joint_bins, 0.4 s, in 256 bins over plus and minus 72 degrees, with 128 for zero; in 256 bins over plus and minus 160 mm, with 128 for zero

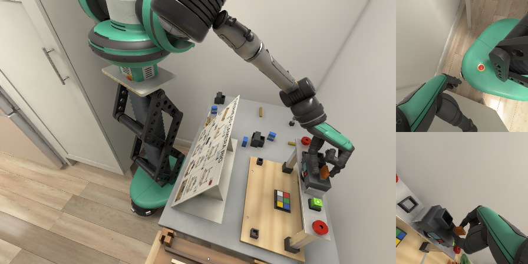R joints 62 141 -103 114 31 -52 72, 1 -747 1079, -43 -30 -85, 37 -92 13, 10, tips 16 29 124, 16 65 125, 7 44 66, -10 40 59, -22 41 52. L joints 0 8 -3 20 32 -26 -39, 70 271 516, -64 5 -76, -74 23 64, 96, tips 15 12 123, 21 -106 124, 4 -106 125, -13 -107 122, -28 -104 102. Torso joints 411. Base. Camera -420 -652 1484, 54 44 -72, 65 -76 3

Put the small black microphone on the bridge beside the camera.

124 133 136 130 136 128 122 22 128 128 128 128 128 128 127 127 130 128 128 129 128 127 132 128 128 128 128 128 128 128 255 128 128 128 128 128 128 128 128 128 128 128 128 128 128 128 128 128 128 128
